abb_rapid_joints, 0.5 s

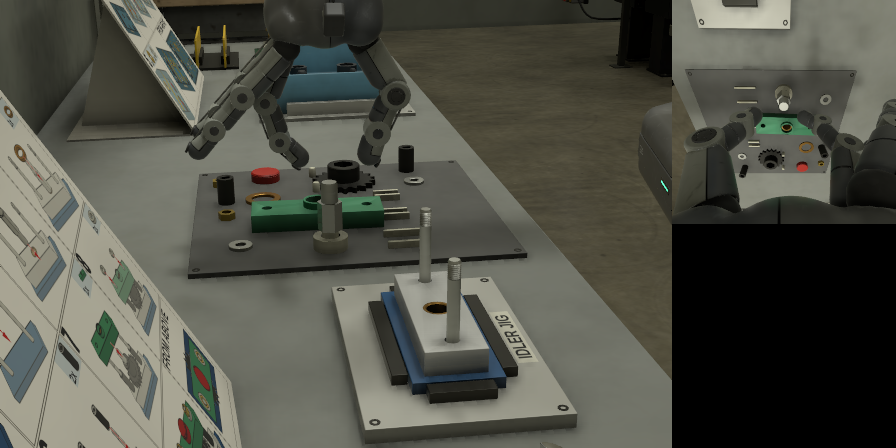R joints -2 10 12 117 -19 62 -12, 496 95 975, 0 0 -100, 98 18 0, 48, tips 0 -42 176, 30 125 157, 0 29 178, -30 125 157. Torso joints 696. Camera 372 994 1231, 12 -93 -35, -99 -12 -2
MoveAbsJ [-1.7,10.3,11.6,116.6,-19.4,62.2,-12.2], vmax, fine, tool0;
g_MoveTo 47.6;
Set_thumb [0.0,-42.2,176.4];
Set_index [30.3,124.6,157.1];
Set_middle [0.0,28.7,178.0];
Set_ring [-30.3,125.0,156.8];
Set_torso [695.7];

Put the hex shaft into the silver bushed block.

MoveAbsJ [-1.8,10.7,11.6,116.9,-19.3,61.4,-11.9], vmax, fine, tool0;
g_MoveTo 24.0;
Set_thumb [0.0,-24.9,173.5];
Set_index [30.3,122.5,158.6];
Set_middle [0.0,14.8,173.8];
Set_ring [-30.3,123.4,158.3];
